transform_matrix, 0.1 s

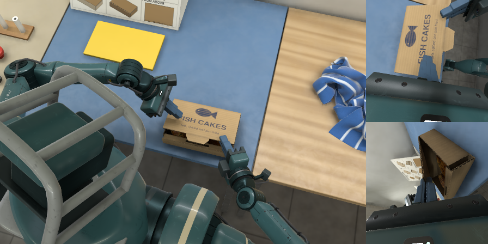R 373 -191 89, 74 61 -29, -33 -4 -94, 2. L 393 -37 119, 2 -61 -79, -100 -8 3, 0. Base. Camera -52 -268 1184, 37 18 -91, 37 -93 -3
right matrix: 0.586 -0.335 0.737 0.373 -0.791 -0.038 0.611 -0.191 -0.176 -0.941 -0.287 0.089; gripper: 0.002
left matrix: 0.081 -0.996 0.025 0.393 -0.789 -0.079 -0.609 -0.037 0.609 0.030 -0.793 0.119; gripper: 0.000
base: 0.000 0.000 0.000

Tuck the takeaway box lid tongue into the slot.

right matrix: 0.584 -0.348 0.733 0.373 -0.790 -0.036 0.612 -0.191 -0.187 -0.937 -0.296 0.088; gripper: 0.000
left matrix: 0.105 -0.994 0.014 0.370 -0.815 -0.094 -0.571 -0.071 0.569 0.049 -0.821 0.132
